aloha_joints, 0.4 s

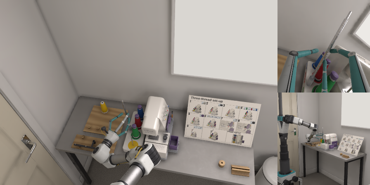R joints 71 30 -124 94 -17 -100 -139, 707 -207 960, 91 -42 -1, -42 -91 0, 46, tips 0 -28 200, 24 17 200, -24 19 200. Torso joints 402. Base. Camera -184 -469 2281, 63 11 -77, 7 -99 -9
[1.236, 0.529, -2.163, 1.635, -0.303, -1.746, -2.427, 0.26, 0.000, -0.028, 0.200, 0.024, 0.017, 0.200, -0.024, 0.019, 0.200, 0.402, 0.000, 0.000, 0.000]

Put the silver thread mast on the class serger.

[1.223, 0.526, -2.163, 1.685, -0.315, -1.805, -2.440, 0.22, 0.000, -0.022, 0.200, 0.026, 0.014, 0.200, -0.021, 0.012, 0.200, 0.402, 0.000, 0.000, 0.000]
